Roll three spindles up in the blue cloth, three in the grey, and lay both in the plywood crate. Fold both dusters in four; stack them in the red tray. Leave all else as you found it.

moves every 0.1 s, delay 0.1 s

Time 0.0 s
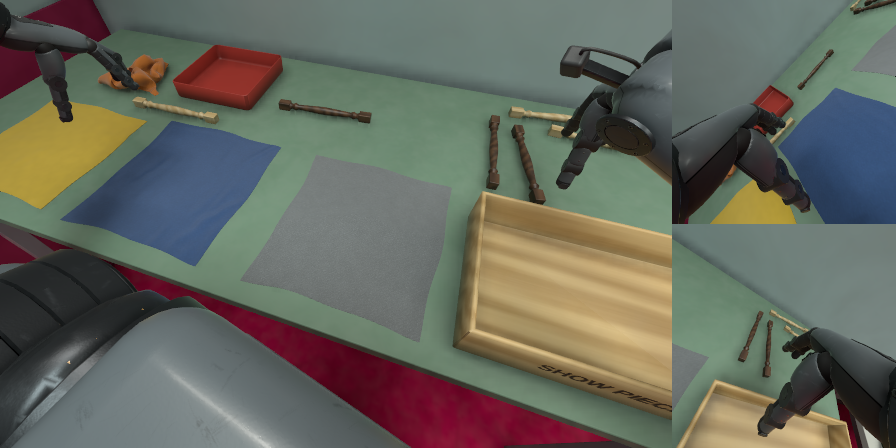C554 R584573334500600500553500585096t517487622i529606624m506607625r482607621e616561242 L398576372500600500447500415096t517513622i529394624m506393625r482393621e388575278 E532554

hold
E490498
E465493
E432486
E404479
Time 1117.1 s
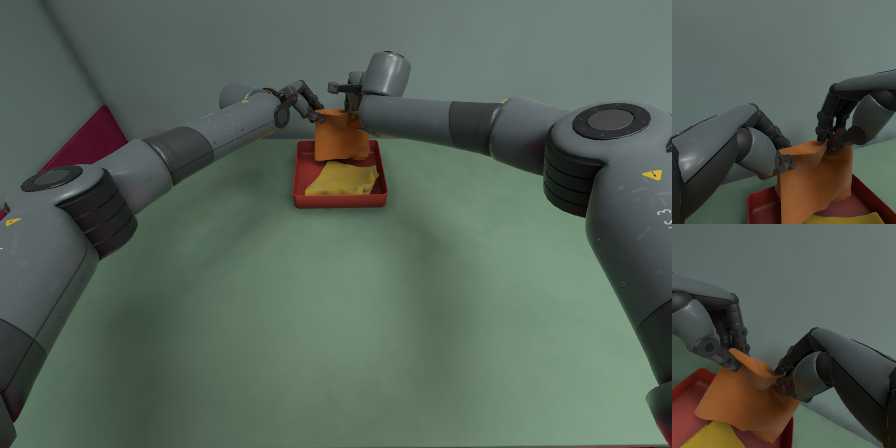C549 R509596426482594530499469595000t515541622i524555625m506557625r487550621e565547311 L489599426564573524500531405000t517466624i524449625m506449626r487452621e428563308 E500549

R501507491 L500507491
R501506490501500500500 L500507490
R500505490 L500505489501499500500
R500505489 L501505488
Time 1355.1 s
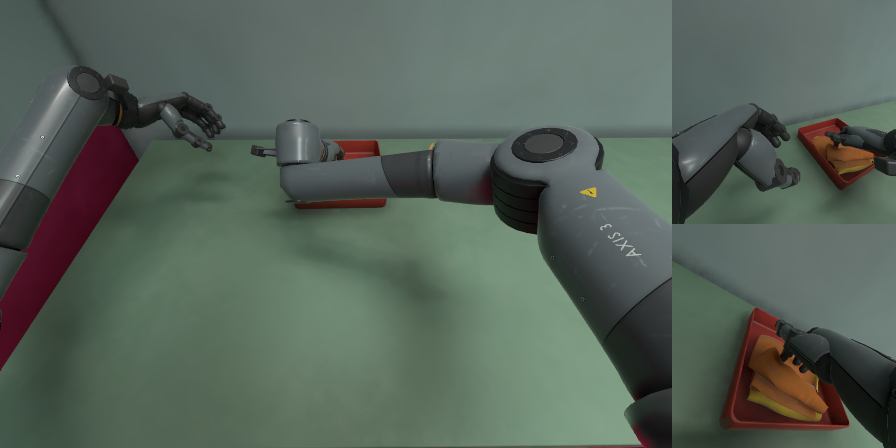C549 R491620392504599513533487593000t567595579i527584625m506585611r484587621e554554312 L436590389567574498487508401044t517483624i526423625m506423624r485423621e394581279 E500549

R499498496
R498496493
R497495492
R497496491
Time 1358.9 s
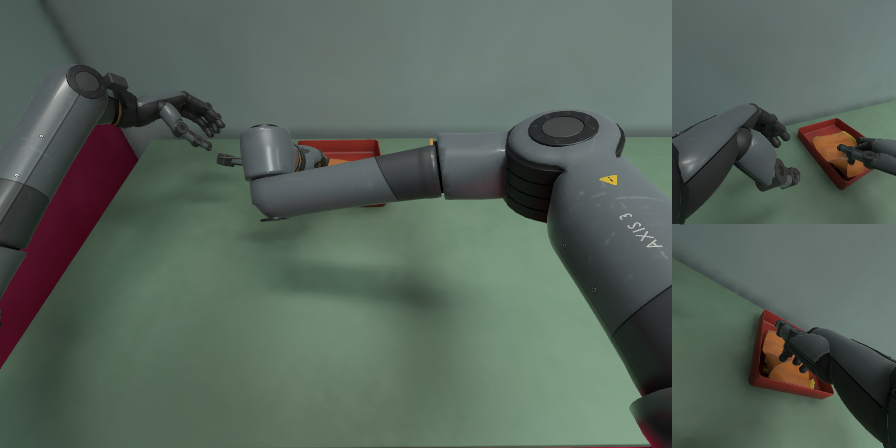C549 R482611375504599513533486593000t567595579i527584625m506585611r484587621e555549312 L436589389567574498487508401044t517483624i526423625m506423624r485423621e394581279 E500549

R501499500
R500500500
R502500501
R504499503
R509498506500499501500
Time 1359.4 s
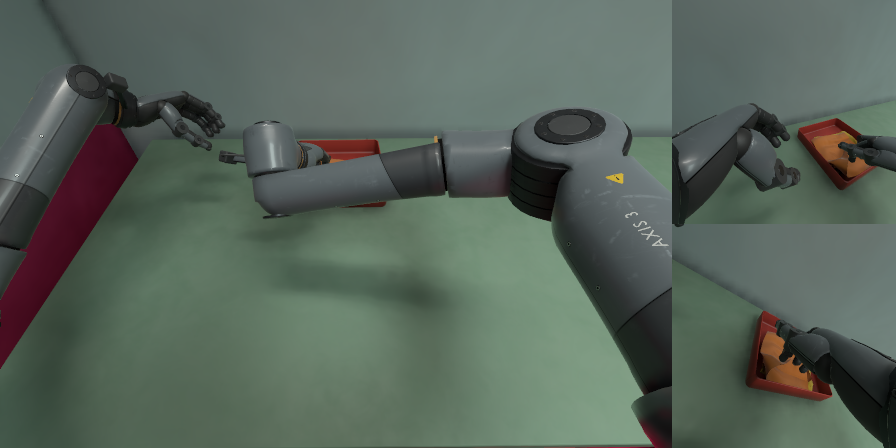C549 R483611375504599513532486594000t567595579i527584625m506585611r484587621e557549312 L436589389567574498487508401044t517483624i526423625m506423624r485423621e394581279 E500549

R513497509
R517496512499499501500
R520495514499498501500
R522495515499498501500
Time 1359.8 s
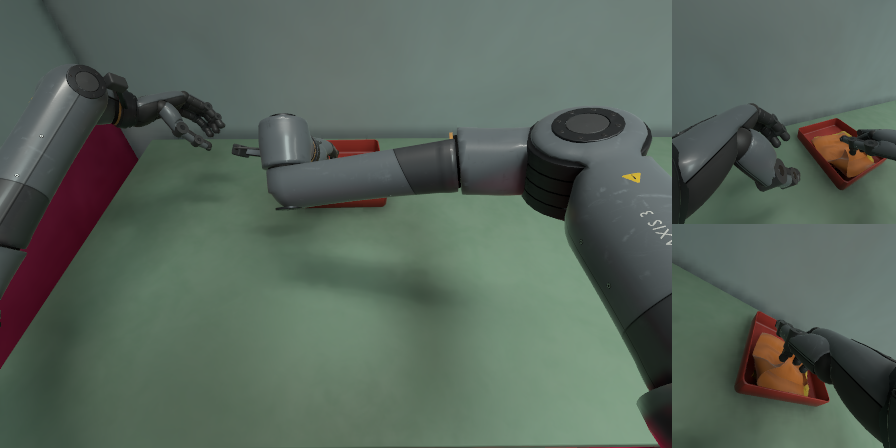C549 R488609379503599512531487594000t567595579i527584625m506585611r484587621e561548311 L436589389567574498487508401044t517483624i526423625m506423624r485423621e393581279 E500549

R521495515499498502500
R521495515e515496498
R522495515500498501500e515494497
R522495516500498501500e514496497
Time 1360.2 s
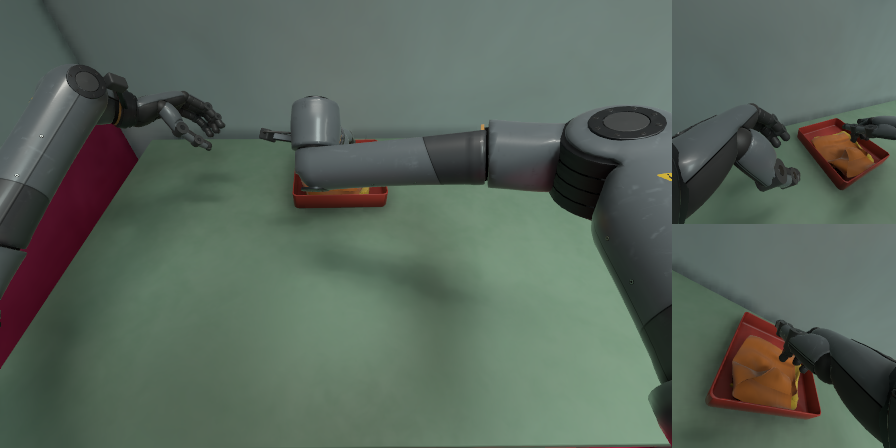C549 R497607386500599511529489595000t567595579i527584625m506585611r484587621e568547310 L436589389567574498487508401044t517483624i526423625m506423624r485423621e393581279 E500549

R521495515499498502500e514498497
R519495514e511497497
R518496512500499501500
R512497509500499501500
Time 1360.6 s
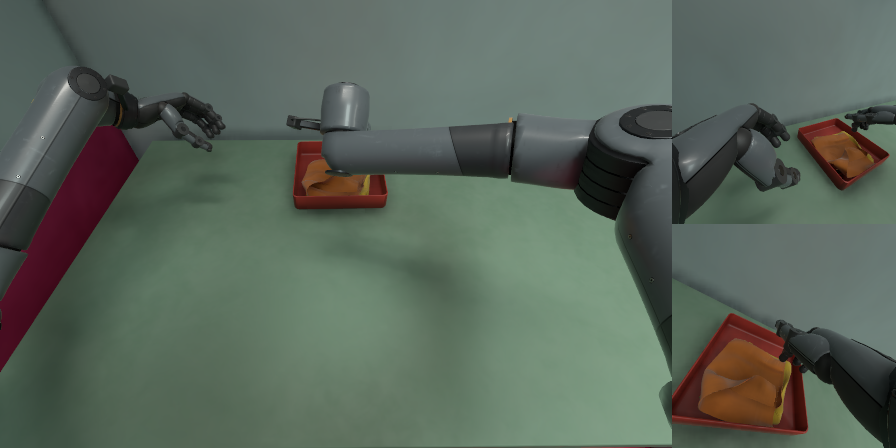C549 R506606392498599510526491596000t567595579i527584625m506585611r484587621e574546309 L436590389567574498487508401044t517483624i526423625m506423624r485423621e393581279 E500549

R508497506
R504499503
hold
hold
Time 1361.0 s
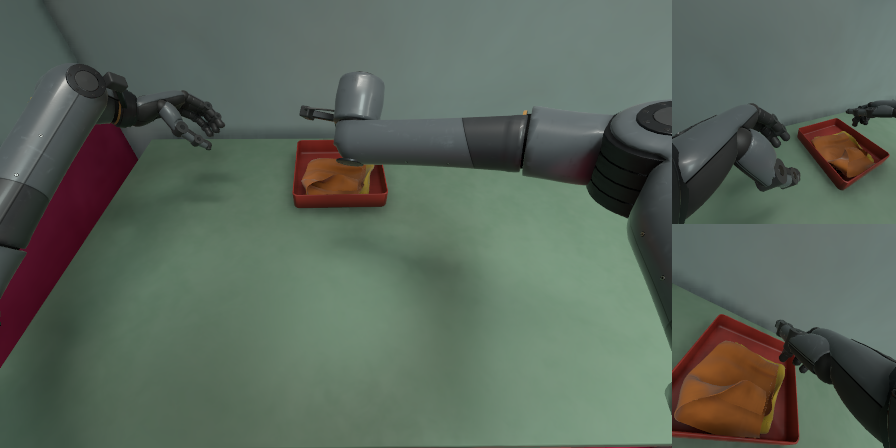C549 R510604395497599510525491596000t567595579i527584625m506585611r484587621e576545309 L436589389567574498487508401044t517483624i526423625m506423624r485423621e393581279 E500549

R498502499500499500500
R497505499
R494510499500499501500
R491514500500499502500
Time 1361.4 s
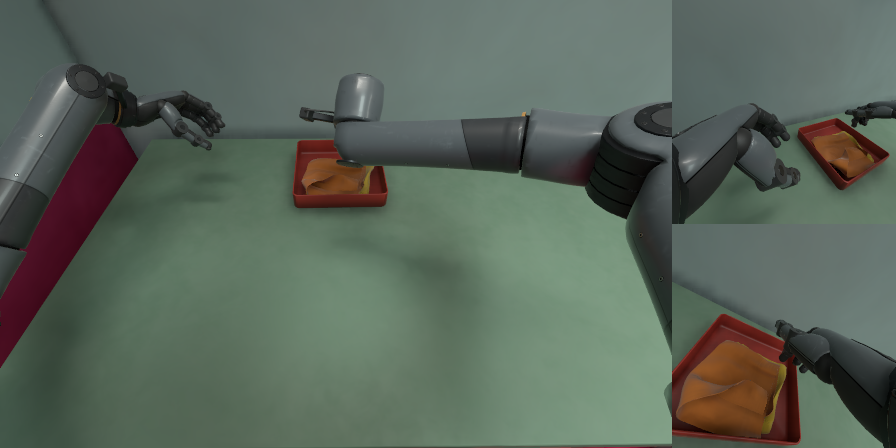C549 R510605395497599510524491597000t567595579i527584625m506585611r484587621e575546309 L436589389567574498487508401044t517483624i526423625m506423624r485423621e393581279 E500549

R489517500501498502500
R488519500501498502500
R488520499500499502500
R490518500500499502500
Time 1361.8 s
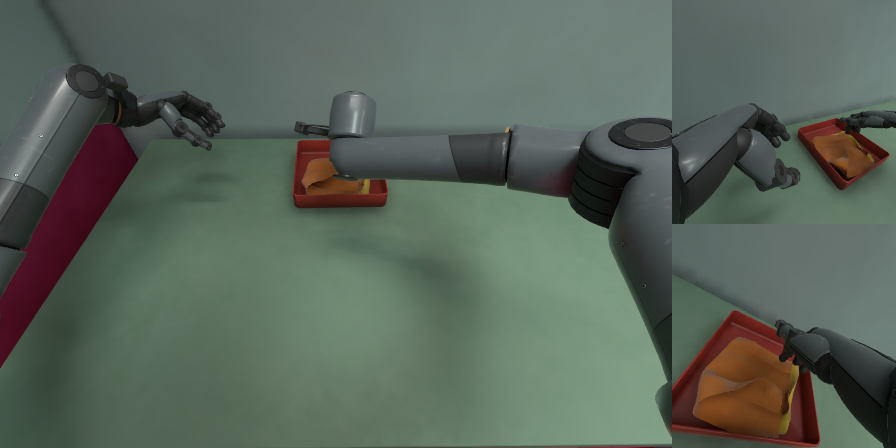C549 R505612395494599510522491597000t567595579i527584625m506585611r484587621e573551309 L436589389567574498487508401044t517483624i526423625m506423624r485423621e393581279 E500549

R492517499e493506501
R494515499
R495513497
R497512497
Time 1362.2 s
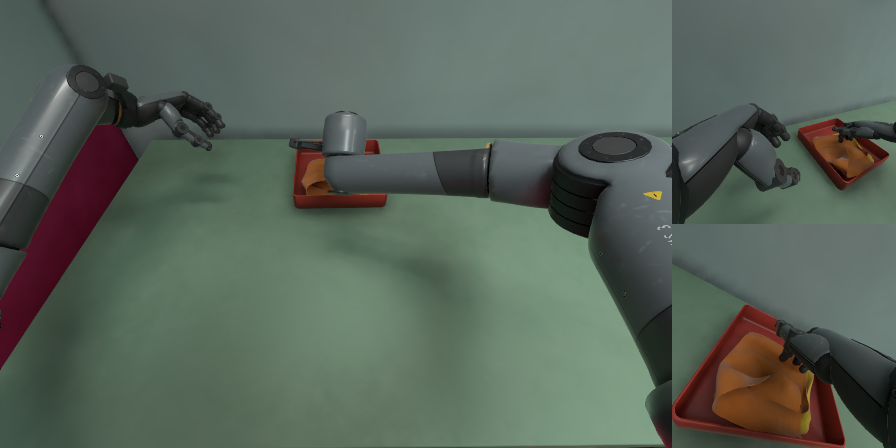C549 R501620395492599510521492597000t567595579i527584625m506585611r484587621e569555310 L436589389567574498487508401044t517483624i526423625m506423624r485423621e393581279 E500549

R498508496
R499504494
R500501493
R500500492
